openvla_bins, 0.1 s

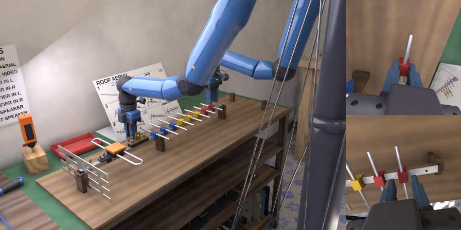R 184 -69 1536, 4 93 38, 70 -30 65, 31. L -173 89 1361, 4 92 39, -70 -25 67, 19. Base. Camera 666, -4 -92 -38

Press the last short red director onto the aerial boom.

135 113 125 131 126 132 85 127 110 121 128 128 128 0 128 128 128
